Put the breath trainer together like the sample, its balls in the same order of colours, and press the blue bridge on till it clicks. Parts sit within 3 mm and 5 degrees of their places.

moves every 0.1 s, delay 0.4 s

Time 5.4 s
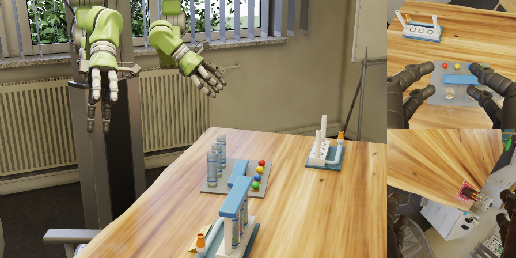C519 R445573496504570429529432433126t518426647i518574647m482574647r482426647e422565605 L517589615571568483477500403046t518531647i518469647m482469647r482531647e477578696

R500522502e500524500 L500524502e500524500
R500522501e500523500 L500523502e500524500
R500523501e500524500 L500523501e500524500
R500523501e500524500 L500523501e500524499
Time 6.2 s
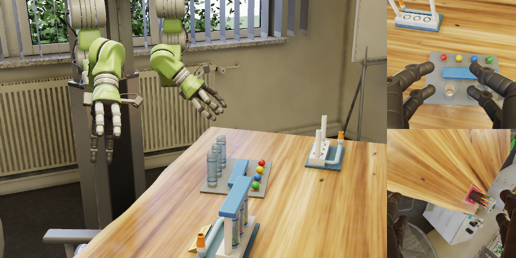C519 R445593496504570429529432433126t518426647i518574647m482574647r482426647e422584606 L517610615571568483477500403046t518531647i518469647m482469647r482531647e477597697

Le500507498
hold
hold
L499500502
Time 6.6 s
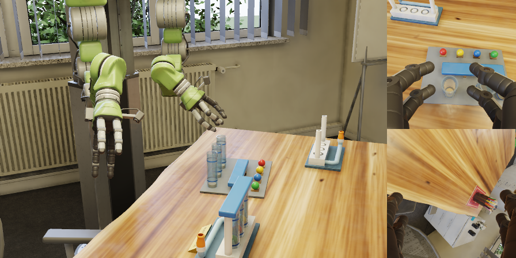C519 R445601496504571429529432433126t518426647i518574647m482574647r482426647e422591606 L517618615571568483477500403046t518531647i518469647m482469647r482531647e477604697

hold
L501502501
L506509501
L509515502
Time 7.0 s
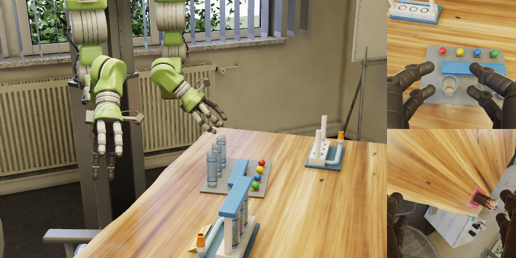C519 R445602496504571429529432433126t518426647i518574647m482574647r482426647e422593605 L517619615571568483477500403046t518531647i518469647m482469647r482531647e477606696

L510518502500499500500
L508517501
L505515500
L503511501
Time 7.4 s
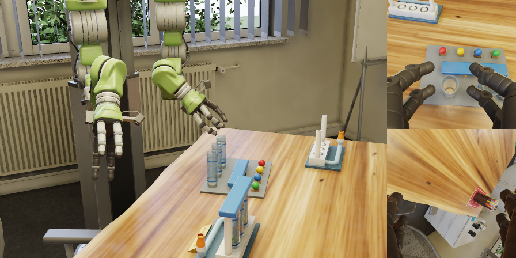C519 R445602496504571429529432433126t518426647i518574647m482574647r482426647e422593605 L519621615571568483477500403046t518531647i518469647m482469647r482531647e477607697

L502505501
hold
hold
Lt500498500i500502500m500502500r500498500
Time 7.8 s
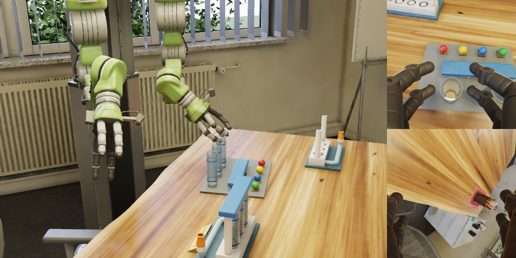C519 R445602495504571429529432433126t518426647i518574647m482574647r482426647e422593605 L522628614571568484478500402046t518531647i518469647m482469647r482531647e478609698

Lt500494500i500505500m500505500r500495500
hold
Lt500494500i500505500m500505500r500495500
Lt500494500i500505500m500505500r500495500
Li500505500m500505500r500495500
Lt500496499i500505499m500505499r500495499
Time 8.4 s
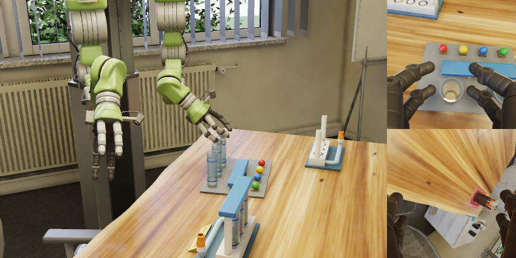C519 R445602496504571429529432433126t518426647i518574647m482574647r482426647e422593605 L522629614571568484478500402040t518528647i518471647m482471647r482529647e478609698

Lt500494498i500509497m500510497r500490497
L500499502t500500499i500501500m500503500r500497500
L500491502t500501501m500503500r500497500
L500479502t500503501r500497500
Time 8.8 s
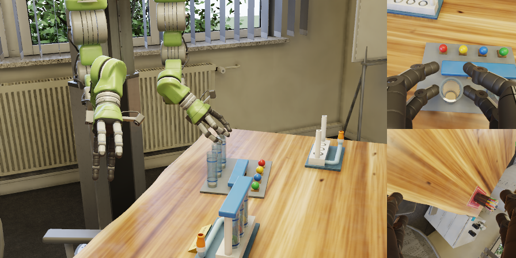C519 R445602496504571429529432433126t518426647i518574647m482574647r482426647e422593605 L522629614571568484478500402028t518521647i518477647m482476647r482524647e478609698

L508471503500499500500m500504500r500496500
L520468505500497500500m500505499r500495499
L535476508500493500500
L547487511499491500500m500506498
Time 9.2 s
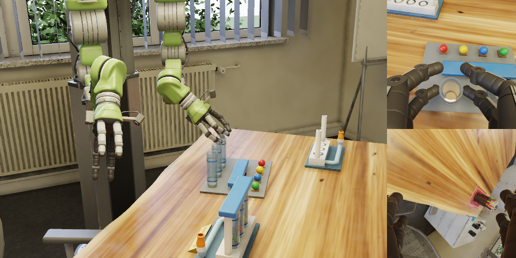C519 R445602496504571429529432433126t518426647i518574647m482574647r482426647e422593605 L522626615571568484478500403024t518520646i518480646m482476647r482524647e478608698

L554496513500490499500r500494498
R500499502 L556497514500490499500m500507498
L555497514500490499500r500493498
L555498514500490500500m500507498
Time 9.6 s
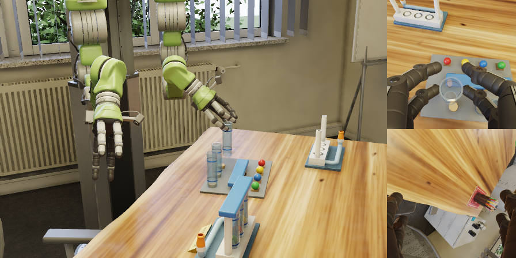C519 R445602496504571429529432433126t518426647i518574647m482574647r482426647e422593605 L532616617572569488484500401026t518521647i518479646m482477647r482523647e480606693

L555498513500490500500r500493498
L556497513500490499500m500508498
L556497513499490499500r500492498
L555497513499490500500m500509497
